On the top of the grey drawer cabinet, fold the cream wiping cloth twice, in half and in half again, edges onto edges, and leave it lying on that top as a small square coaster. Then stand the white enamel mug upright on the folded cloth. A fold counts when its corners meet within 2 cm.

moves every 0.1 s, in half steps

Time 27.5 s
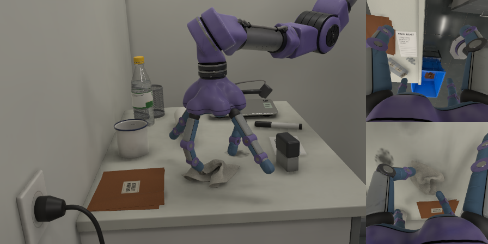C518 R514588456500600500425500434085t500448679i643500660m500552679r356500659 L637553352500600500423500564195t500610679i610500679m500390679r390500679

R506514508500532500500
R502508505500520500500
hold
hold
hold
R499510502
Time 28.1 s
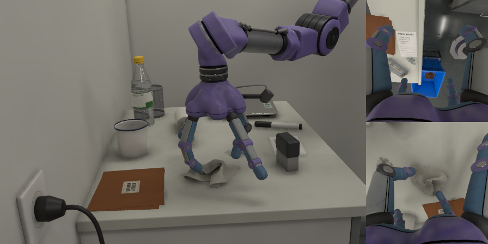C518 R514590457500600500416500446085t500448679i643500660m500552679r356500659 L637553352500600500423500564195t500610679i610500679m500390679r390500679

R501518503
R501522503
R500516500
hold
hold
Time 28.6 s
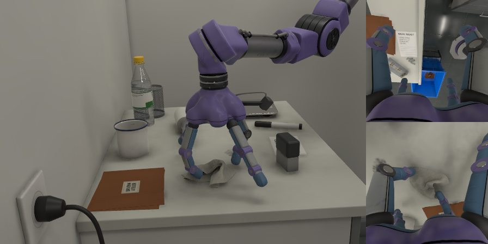C518 R514594458501600500416500446085t500448679i643500660m500552679r356500659 L637553352500600500423500564195t500610679i610500679m500390679r390500679

hold
R500504500
R500508500
R500510500501502503500
R501512498
R501512498
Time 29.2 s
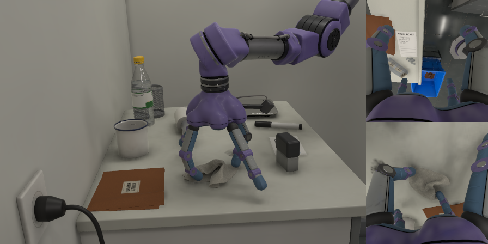C518 R514595458499600500416500446084t500448679i643500660m500552678r356500659 L637553352500600500423500564195t500610679i610500679m500390679r390500679

R500500500
Rm500501501
hold
hold
hold
hold
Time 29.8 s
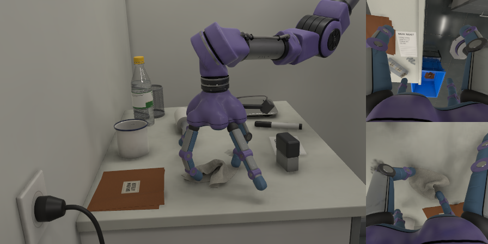C518 R514595458499600500416499446085t500448679i643500660m500552679r356500659 L637553352500600500423500564195t500610679i610500679m500390679r390500679

Rt500493500m500509500
R502502501t500481500m500524500
R502502501501500498500t500474500m500536499
R502502501m500534498
R501504503m500525497
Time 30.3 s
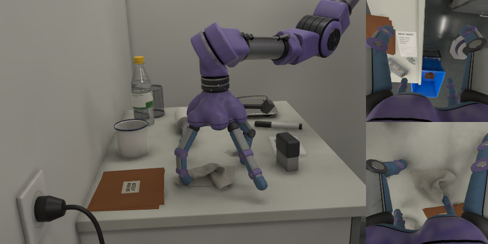C518 R514595458500600500416500446147t500422679i643500660m500588678r356500659 L637553352500600500423500564195t500610679i610500679m500390679r390500679

hold
Rm501504499
R502500501m500493501
R502502501m500487502
R502504501498500499500m500487502
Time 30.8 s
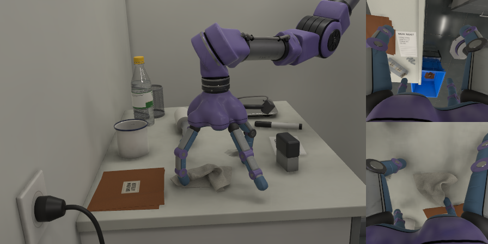C518 R515595458500600500416500446150t500420679i643500660m500590677r356500659 L637553352500600500423500564195t500610679i610500679m500390679r390500679

R502506501m500489502
Rm500490501
R504506501m500491501
hold
Rm500494501
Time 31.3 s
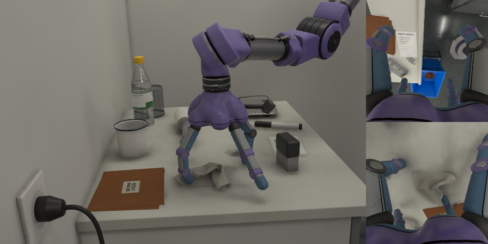C518 R515595458499600499416499446139t500420679i643500660m500579679r356500659 L637553352500600500423500564195t500610679i610500679m500390679r390500679

R503506503
Rm500496501
R503506503
R504506501m500497501
R506504502m500498501
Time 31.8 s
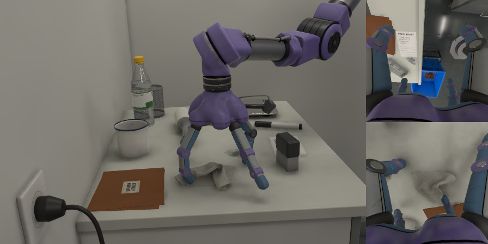C518 R515595458499600499416498446139t500420679i643500660m500578679r356500659 L637553352500600500423500564195t500610679i610500679m500390679r390500679

hold
hold
R502506501501502496500
Rm500498500
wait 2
R501496503
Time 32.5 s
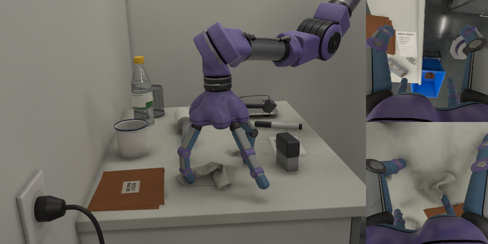C518 R516595458499600499415499447140t500420679i643500660m500579679r356500659 L637553352500600500423500564195t500610679i610500679m500390679r390500679

R502482501t500501500i503500497m500497500r498500498
R500466500t500512500m500488500
R498456499
R498462499t500510500i503500497m500488500
R500474500t500511500m500488500
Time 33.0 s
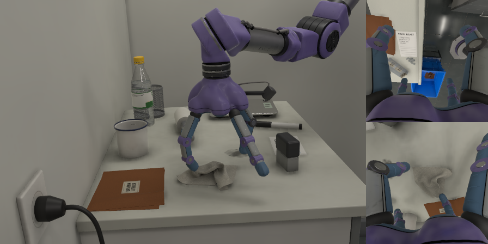C518 R516587458500600499415500447116t500432679i643500661m500567679r357500660 L637553352500600500423500564195t500610679i610500679m500390679r390500679

R502488501t500511500m500488500
R501496503t500512500m500488500
Rt500512500m500487500
Rt500512500m500487500
R502500501t500512500m500487500
